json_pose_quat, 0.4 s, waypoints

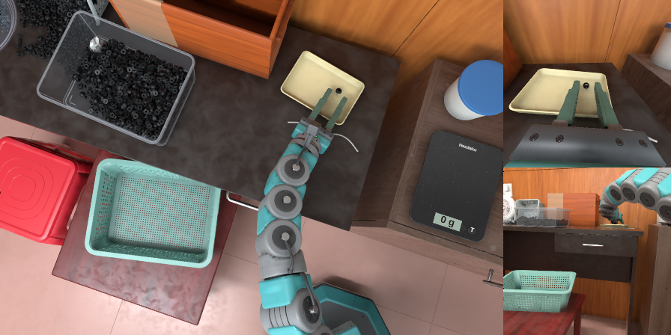R 726 -262 807, 50 -81 -31, -85 -53 0, 28. Camera 555 32 1782, 11 -5 -99, -45 -89 -1
{"arm": {"position": [0.726, -0.262, 0.807], "rotation": [0.284, 0.708, -0.392, 0.514], "gripper": 0.028}}

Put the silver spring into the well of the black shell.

{"arm": {"position": [0.727, -0.263, 0.807], "rotation": [0.283, 0.707, -0.392, 0.515]}}
